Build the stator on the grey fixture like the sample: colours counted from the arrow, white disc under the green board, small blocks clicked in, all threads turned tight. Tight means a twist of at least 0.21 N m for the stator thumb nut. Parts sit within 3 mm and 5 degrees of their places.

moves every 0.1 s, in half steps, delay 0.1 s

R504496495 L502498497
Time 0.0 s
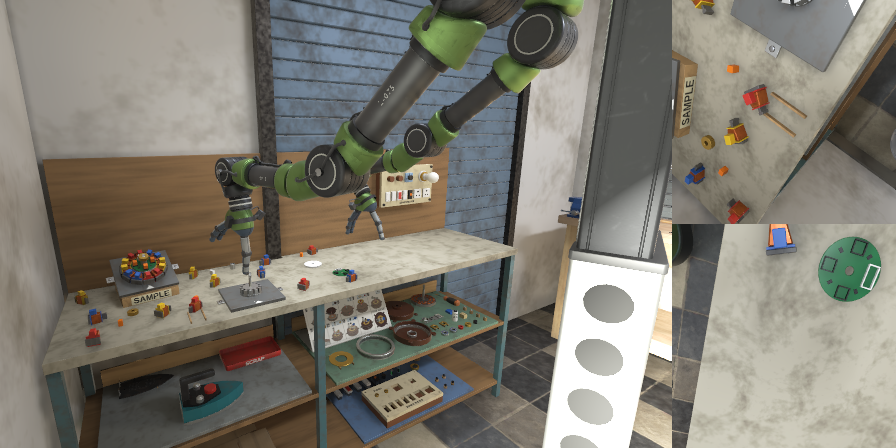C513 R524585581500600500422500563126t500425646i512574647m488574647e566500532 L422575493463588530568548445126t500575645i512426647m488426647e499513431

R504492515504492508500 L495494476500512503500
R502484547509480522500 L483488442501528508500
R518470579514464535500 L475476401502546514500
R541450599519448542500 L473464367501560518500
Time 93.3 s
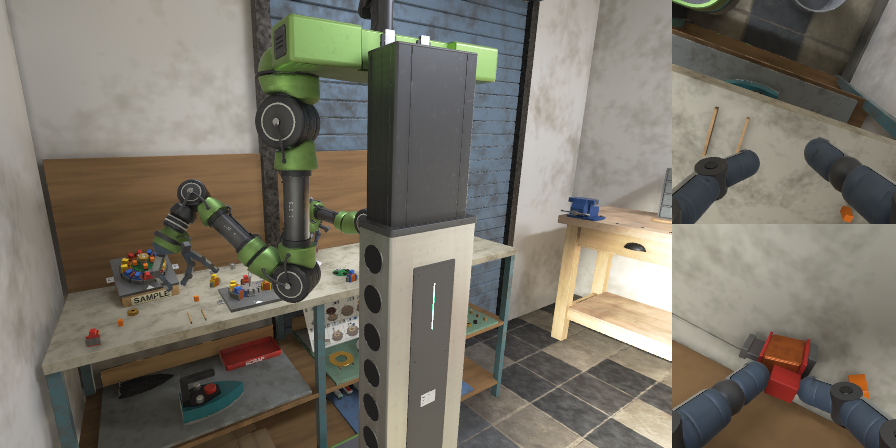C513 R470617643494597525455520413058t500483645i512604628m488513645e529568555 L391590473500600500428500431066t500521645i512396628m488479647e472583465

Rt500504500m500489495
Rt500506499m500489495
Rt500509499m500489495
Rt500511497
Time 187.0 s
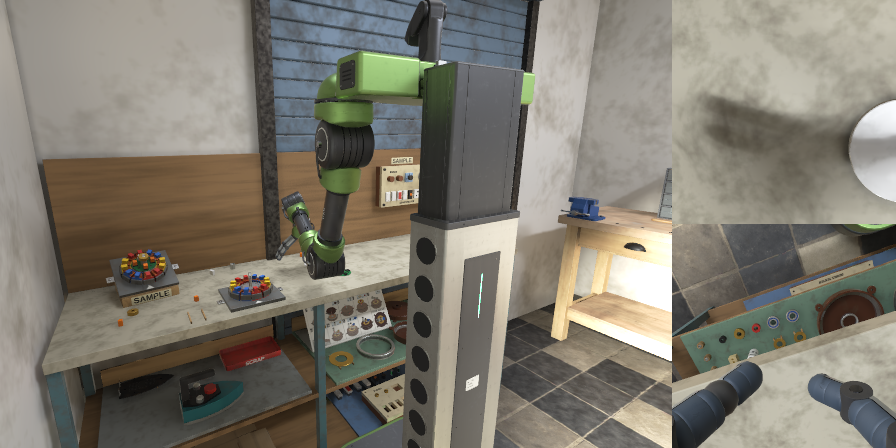C513 R631603606499600500404499473066t500479646i512604628m488521647e598596532 L456615599471595509585521548126t500575645i512426647m488426647e488589511

L504518499
L519506497
L543504495
L574504494
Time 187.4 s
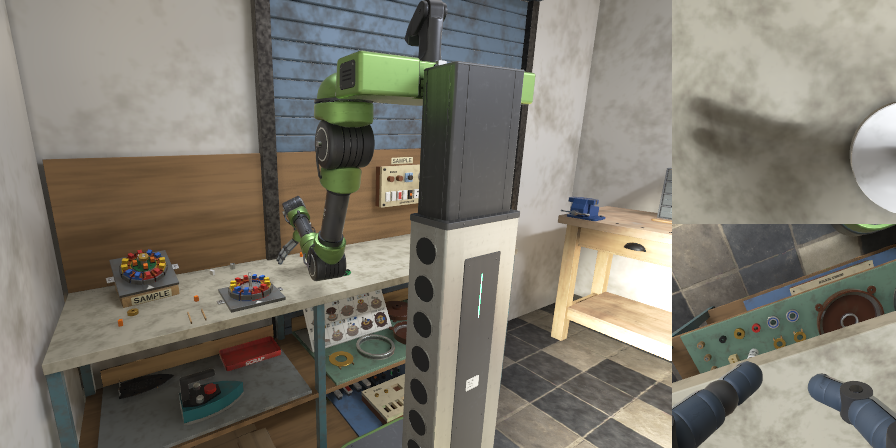C513 R631603606499600500404499473066t500479646i512604628m488521647e598596532 L457618599471595510585521548126t500575645i512426647m488426647e489589510

L600504491
L617504489
L626504488
L630504487
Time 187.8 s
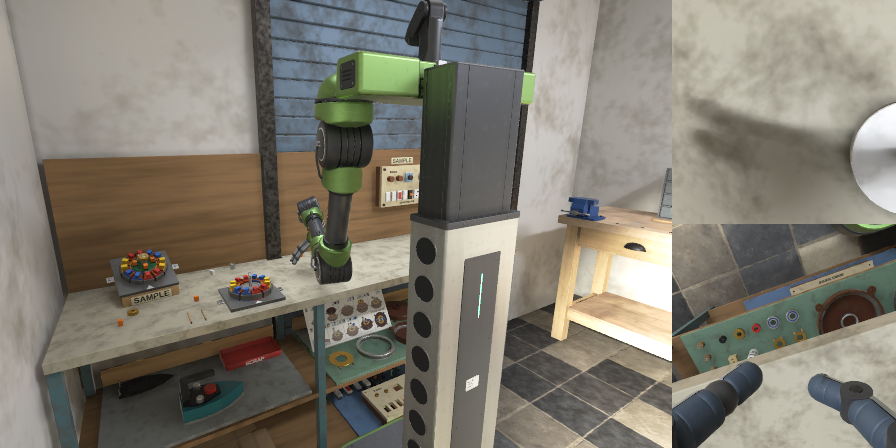C513 R631603606499600500404499473066t500479646i512604628m488521647e598596532 L473618598471595510585520548126t500575645i512426647m488426647e494591506

L630504487t500500501
L631504485
L630504482
L627504476
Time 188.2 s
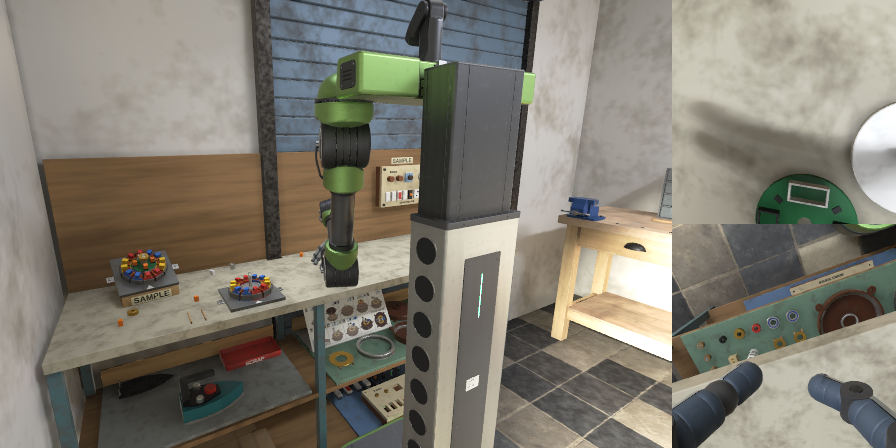C513 R631603606499600500404499473066t500479646i512604628m488521647e598596532 L494618597471595511585520548126t500575646i512426647m488426647e500593502

L627504469
L626504465498500501500
L627506463t500500499
L625506460
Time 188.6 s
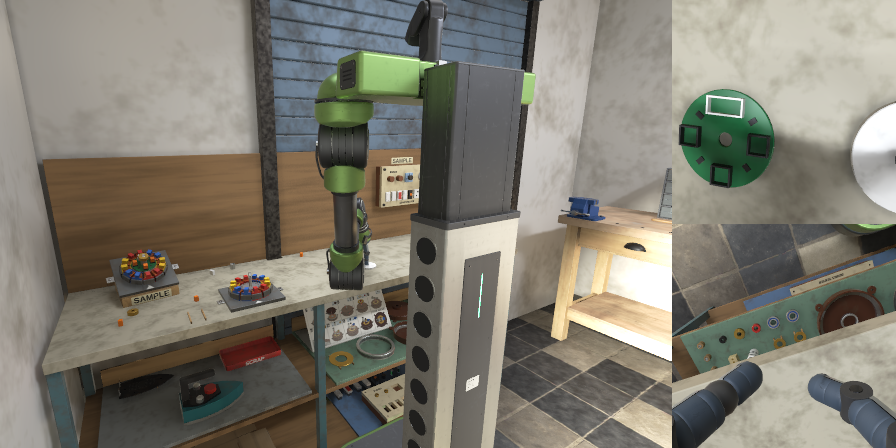C513 R631603606499600500404499473066t500479646i512604628m488521647e598596532 L515618593471595511585520548126t500575646i512426647m488426647e504593499

L625506460
L625504460
L625504460
L623504460t500499500
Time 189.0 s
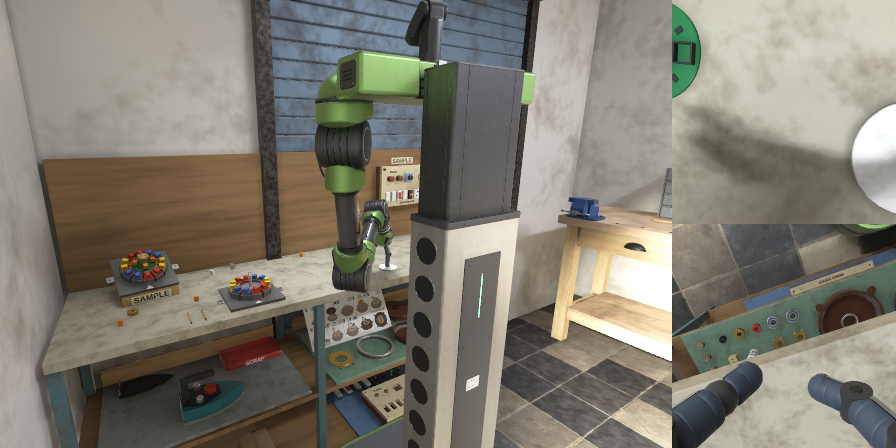C513 R631603606499600500404499473066t500479646i512604628m488521647e598596532 L535618587472595511585520549126t500576645i512426647m488426647e508594497

L620504463
L603504467
L580504473t500500501
L551504481
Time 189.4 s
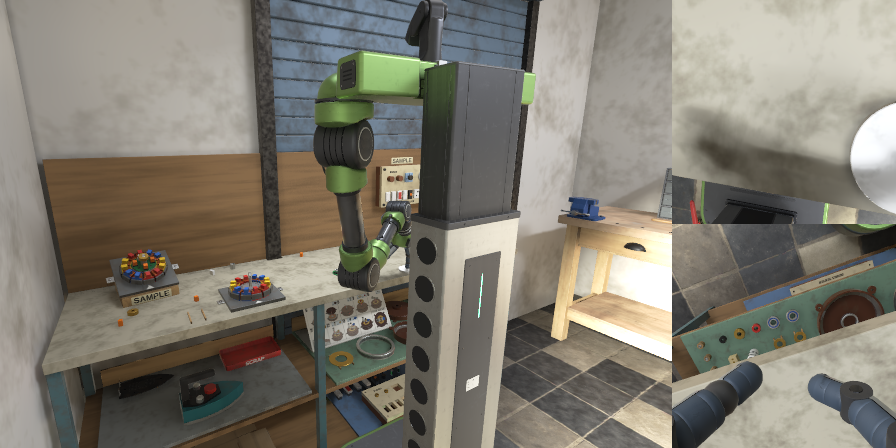C513 R631603606499600500404499473066t500479646i512604628m488521647e598596532 L554618582472595511585520548126t500575645i512426647m488426647e513593498

hold
L510500494
L502494494
L501484496t500499500
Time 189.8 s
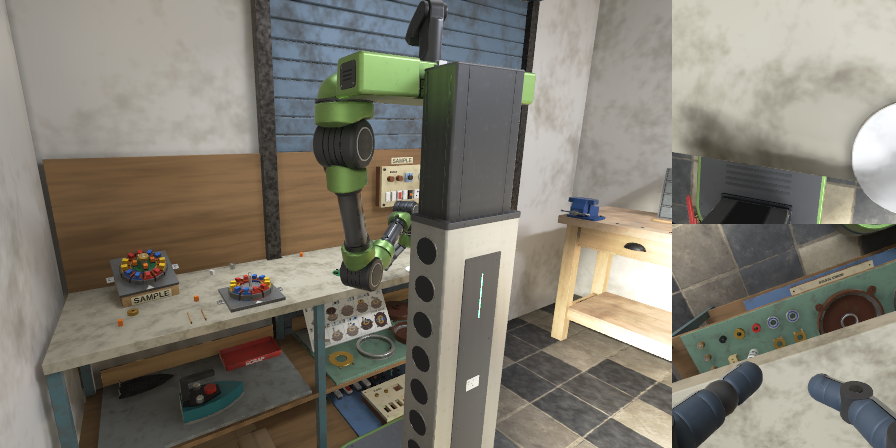C513 R631603606499600500404499473066t500479646i512604628m488521647e598596532 L558618581472595510585520548126t500576646i512426647m488426647e515593499

L499476496
L499478498
hold
Lt500501500
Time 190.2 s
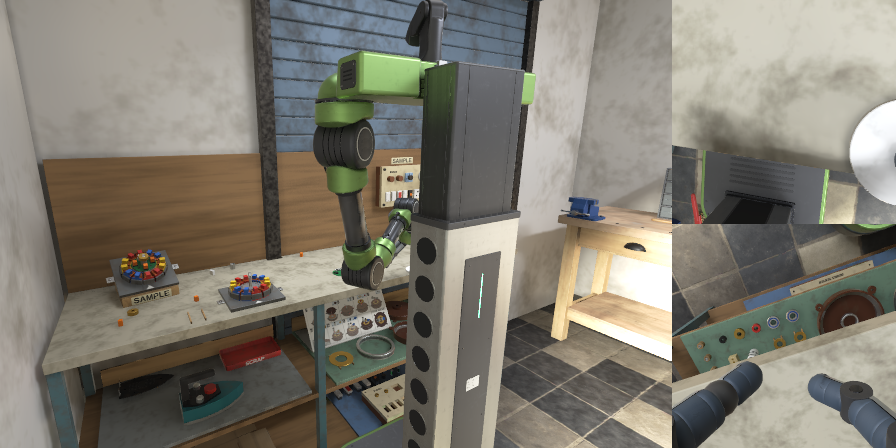C513 R631603606499600500404499473066t500479646i512604628m488521647e598596532 L558615580471595510585521548126t500574646i512426647m488426647e516592500

hold
hold
L501468498501502498500t500496500i500504500m500504500
L502436499499508498500t500488500i500512500m500512500
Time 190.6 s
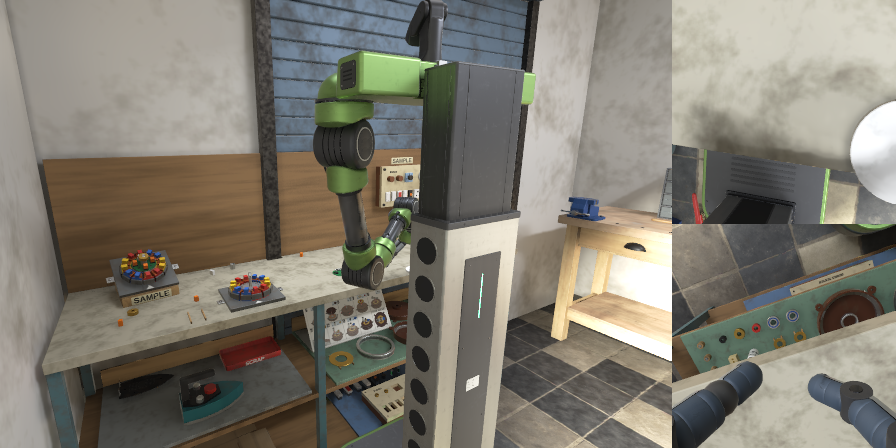C513 R631603606499600500404499473066t500479646i512604628m488521647e598596532 L558615580471595510585521548126t500575646i512426647m488426647e516592500

L515406506494532490500i500512500
L531398515488558484500t500490499i500511499m500510499
L555422532483580481500t500490499i500511499m500510499
L573464543477590479500t500489500i500511500m500511500
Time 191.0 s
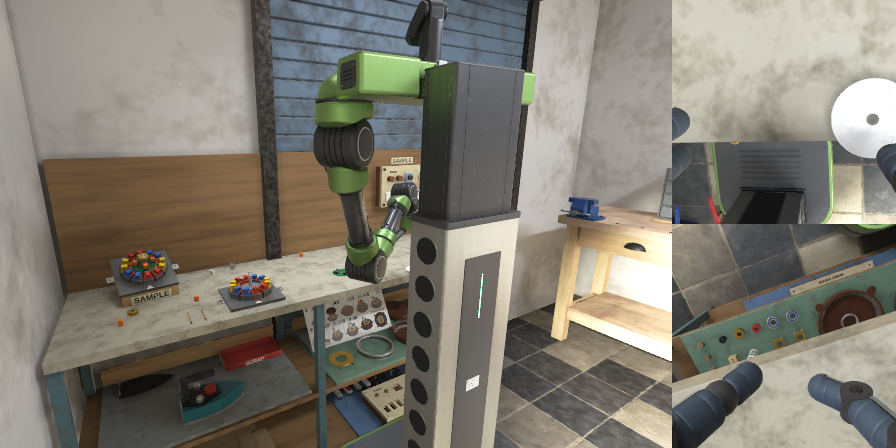C513 R631603606499600500404499473066t500479646i512604628m488521647e598596532 L562601582479597511594518529106t500562646i512440647m488439647e519590506

L571522543474592480500t500488500i500511500m500512500
L557568533476584483500t500495500i500506500m500505500
L532588517482560489500t500495500i500505500m500505500
L515584506490536493500m500502500
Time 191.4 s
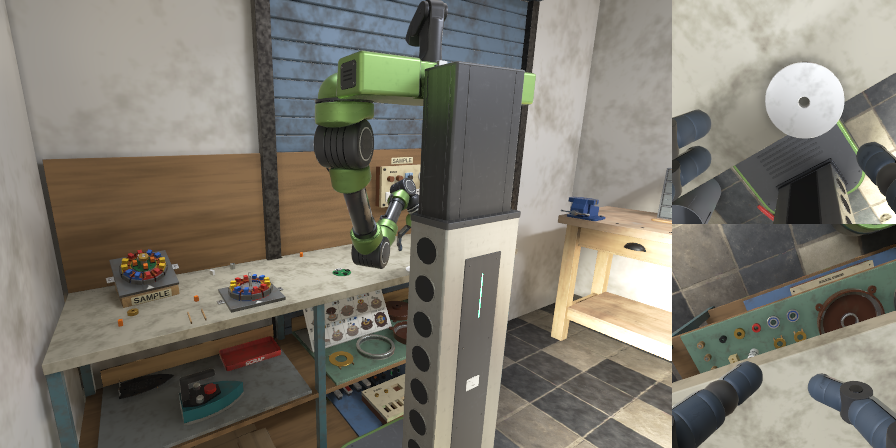C513 R631603606499600500404499473066t500479646i512604628m488521647e598596532 L573605589492600504597509478084t500551646i512451646m488450647e523584519

L504556499t500491500i500507500m500507500
L501530498t500497500i500503500m500502500
Lt500499500i500499500
Lt500503500i500497500
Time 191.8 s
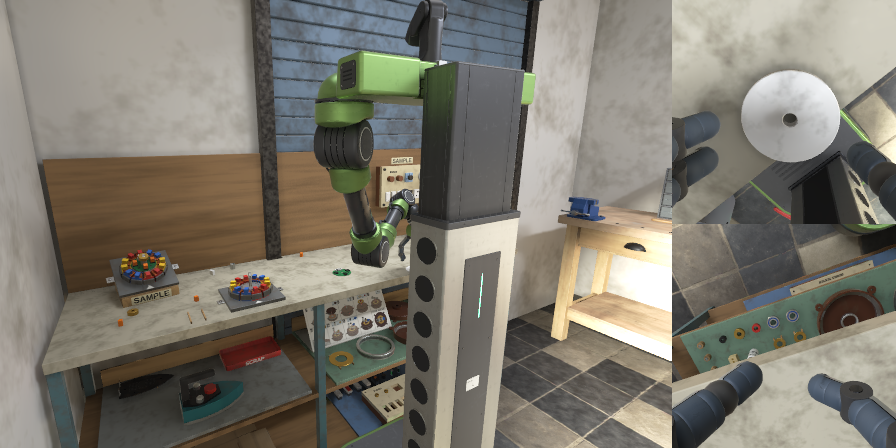C513 R631603606499600500404499473066t500479646i512604628m488521647e598596532 L574614589494600502594506468074t500546646i512456646m488454647e523583520

Lt500502500
Lm500499500
hold
hold
L499498498
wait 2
L499520498
L501542498
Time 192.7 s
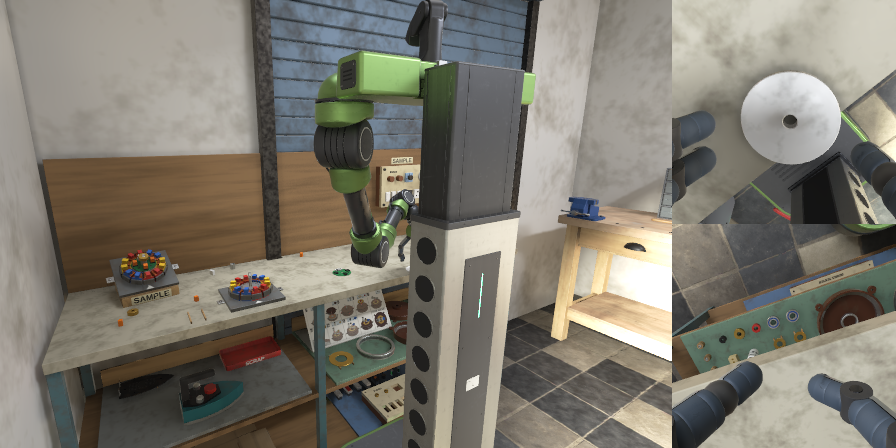C513 R631603606499600500404499473066t500479646i512604628m488521647e598596532 L574614589494600502594506468078t500548646i512453646m488453647e523583520

L500554500
L500552500
L500536500
hold
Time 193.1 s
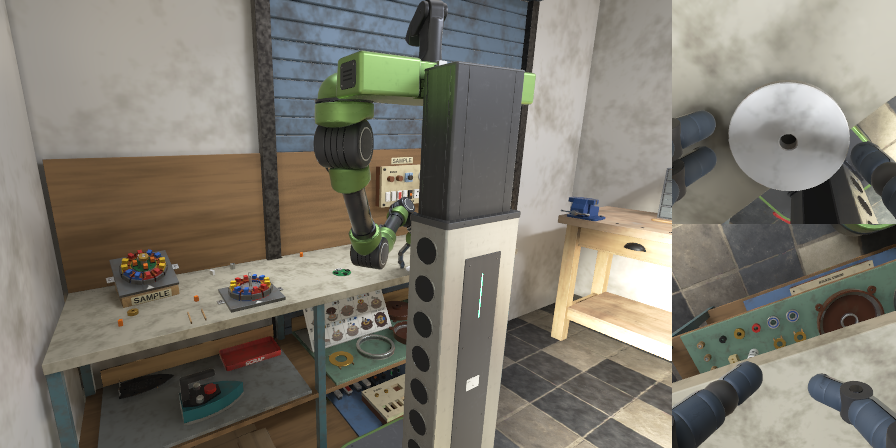C513 R631603606499600500404499473066t500479646i512604628m488521647e598596532 L574623590494600502594506468078t500548646i512453646m488453647e522584519

hold
hold
Lt500496500i500505500m500504500
L499500498t500495500m500505500
hold
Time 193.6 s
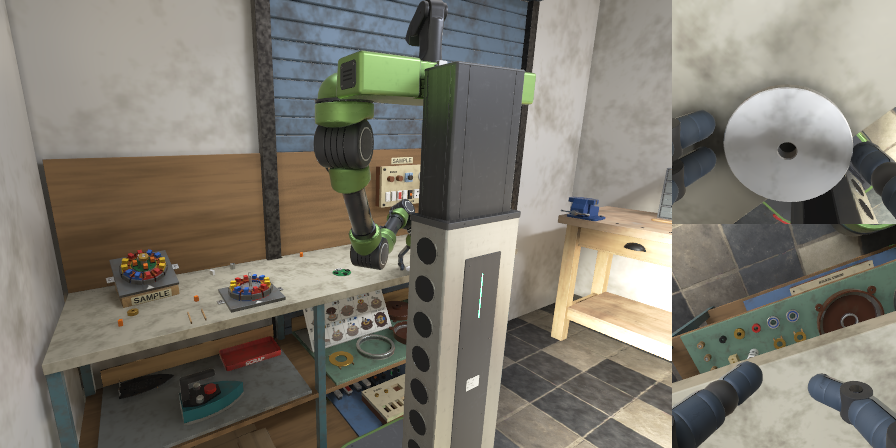C513 R631603606499600500404499473066t500479646i512604628m488521647e598596532 L574624590494600502594506468077t500548646i512453646m488453646e522584519

Lt500495500i500505500m500505500
Lt500495500i500505500m500505500
Lt500495500i500505500m500505500
Lt500501500i500501500m500505500
Lt500499499m500501500
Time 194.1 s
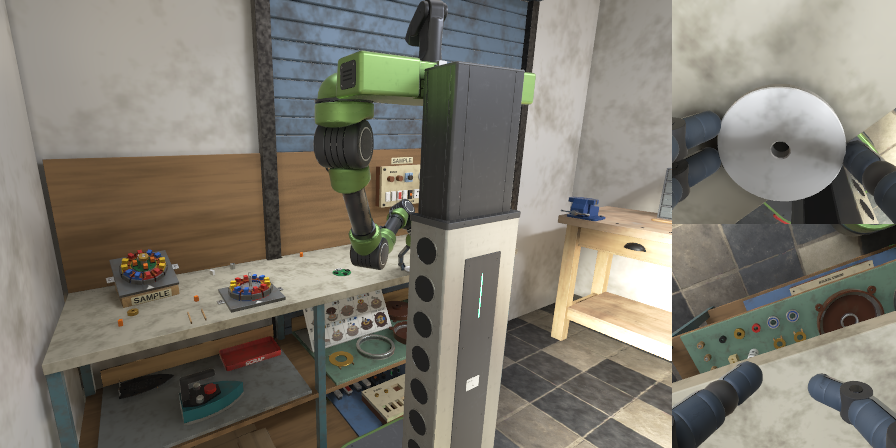C513 R631603606499600500404499473066t500479646i512604628m488521647e598596532 L574624590494600502594506468068t500542646i512456646m488456646e522584519

Lt500495499i500504500m500504500
hold
Lt500494500i500505500
Li500506500m500505500
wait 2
L501462496
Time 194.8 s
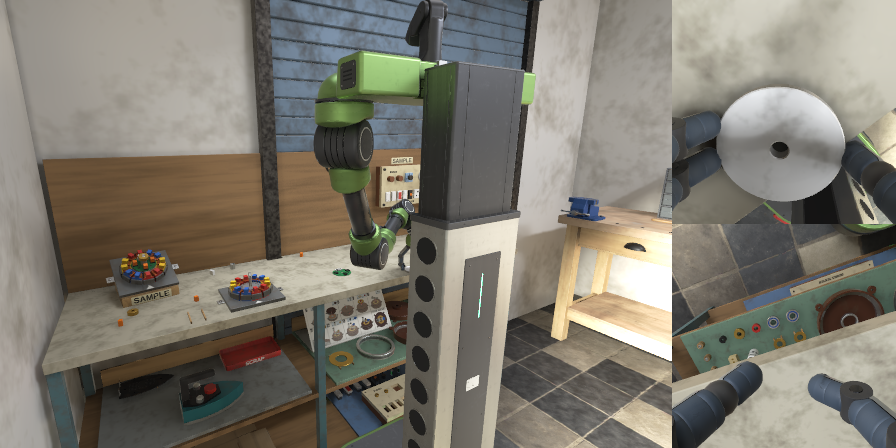C513 R631603606499600500404499473066t500479646i512604628m488521647e598596532 L574624590494600502594506468067t500541645i512457646m488456646e522584519

L499422496501496498500
L491378495501484498500
L476360489500472500500
L439374474500460500500
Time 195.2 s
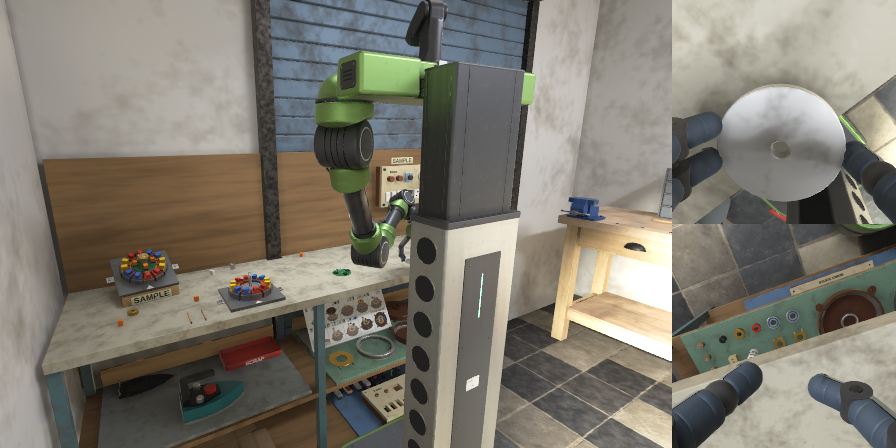C513 R631603606499600500404499473066t500479646i512604628m488521647e598596532 L574611590495600502596506472067t500541645i512457646m488457646e523583520

L401402460500454500500
L367442448498446499500
L350470441498442499500
L343490439498436501500
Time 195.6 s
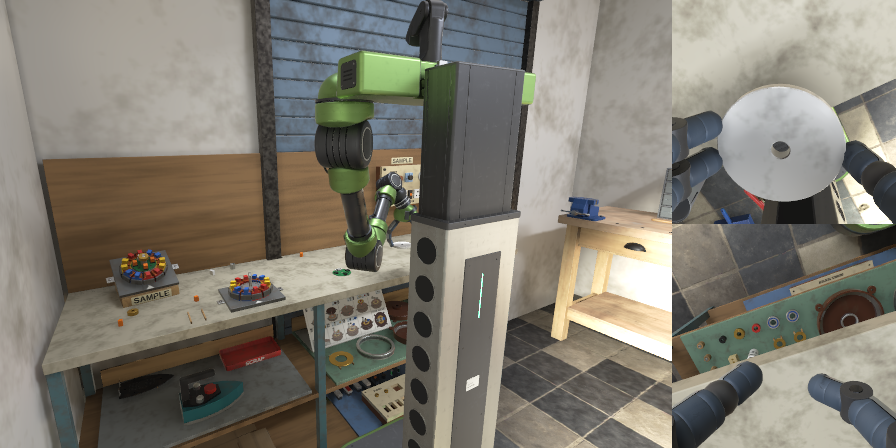C513 R631603606499600500404499473066t500479646i512604628m488521647e598596532 L558596584495600501600505498067t500541645i512457646m488457646e518586518

L341496439499432502500
L339500436499430502500
L339500436499426502500
L337500436499424502500
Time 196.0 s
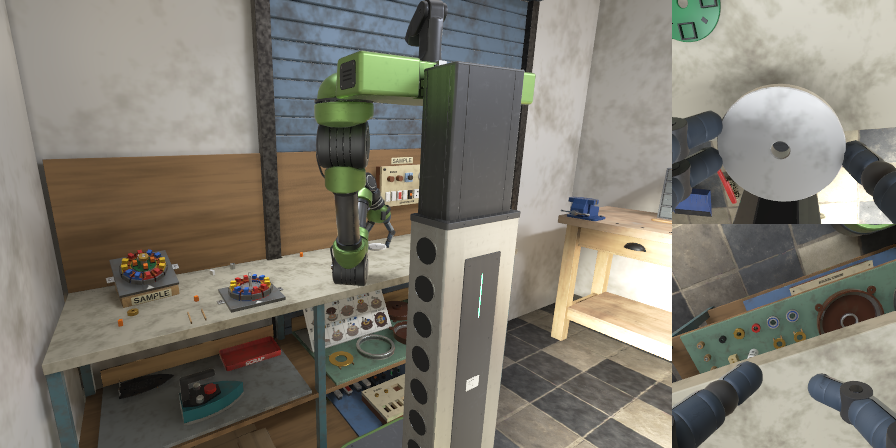C513 R631603606499600500404499473066t500479646i512604628m488521647e598596532 L532595574495600498593505536067t500541645i512457646m488457646e507592504

L337500438499424502500
L337500438499424502500
L339500438499424502500
L339500438499424502500
